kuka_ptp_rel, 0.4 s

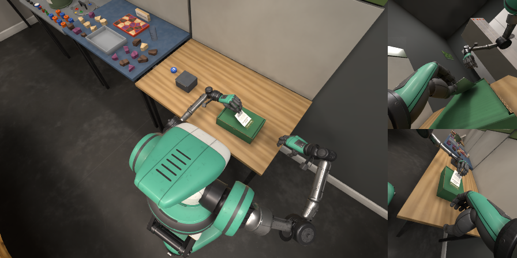R joints 36 60 -5 100 101 -87 -50, 484 -305 152, 7 13 -99, 34 93 15, 52, tips 15 14 125, 21 80 125, 4 80 125, -13 81 121, -27 83 109. L joints 60 10 -23 43 122 -87 -90, 593 12 128, -8 -87 -48, 3 48 -88, 0, tips 15 -43 123, 21 -54 125, 4 -54 125, -13 -50 121, -28 -52 109. Torso joints 205. Base. Camera -89 -154 1124, 39 29 -88, 54 -84 -4

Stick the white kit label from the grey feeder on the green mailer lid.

R: GRIP(52.0)
L: PTP_REL {A1 1.00, A2 2.96, A3 -4.22, A4 6.16, A5 -5.21, A6 3.10, A7 5.46}
L: SET_thumb({thumb_x -1.7, thumb_y 9.5, thumb_z 3.1})
L: SET_index({index_x 0.4, index_y -6.7, index_z 2.7})
L: SET_middle({middle_x -0.4, middle_y -3.5, middle_z 1.8})
